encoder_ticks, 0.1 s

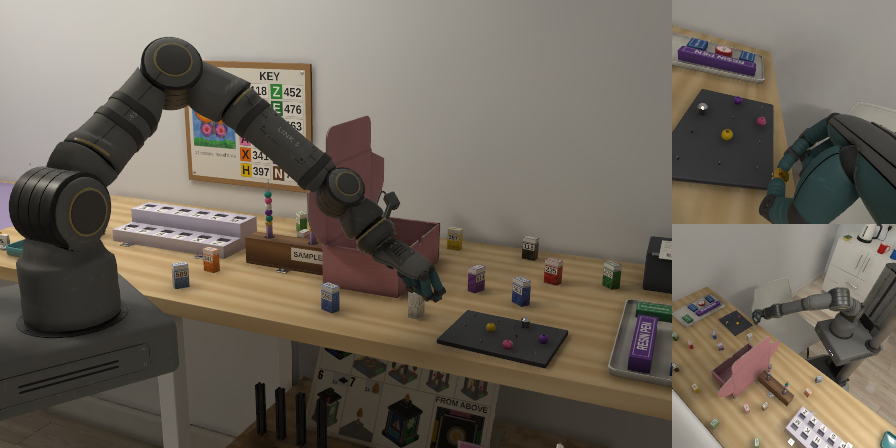R joints -26 46 -50 105 -6 12 99, 544 -204 65, 43 1 -90, 2 -100 0, 4, tips 15 27 90, 16 48 91, 5 38 53. Torso joints 502. Base. Camera -170 -1005 498, 54 80 -28, 83 -56 -1
1751,2575,1484,3248,1978,2179,3177,4,15,27,90,16,48,91,5,38,53,502,0,0,2048

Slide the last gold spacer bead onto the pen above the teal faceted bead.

1481,2502,1320,3413,1935,2225,3299,0,16,31,88,16,44,89,6,38,52,502,0,0,2048
